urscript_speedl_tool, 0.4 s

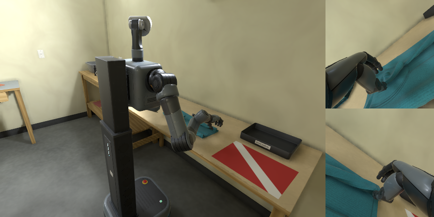R 393 604 1094, 33 91 24, 75 -41 52, 36, tips 17 20 123, 26 73 125, 6 73 124, -15 73 121. L 125 596 1330, 34 91 24, -75 41 -52, 36, tips 17 -21 124, 26 -73 125, 6 -73 125, -15 -73 121. Base. Camera 1448, 1 40 92, 100 -2 0

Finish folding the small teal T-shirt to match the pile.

speedl(in_tool([-0.004, -0.026, -0.071, 0.28, 0.02, -0.08]), a=5) # right
rq_move(160) # right
set_thumb([0.000, 0.000, 0.000]) # right
set_index([0.000, 0.000, 0.000]) # right
set_middle([0.000, 0.000, 0.000]) # right
set_ring([0.000, 0.000, 0.000]) # right
speedl(in_tool([-0.003, 0.022, -0.075, -0.28, 0.02, 0.05]), a=5) # left
rq_move(161) # left
set_thumb([0.000, 0.000, 0.000]) # left
set_index([0.000, 0.000, 0.000]) # left
set_middle([0.000, 0.003, 0.001]) # left
set_ring([0.000, 0.000, 0.000]) # left
set_base([0.000, 0.000, 0.000])
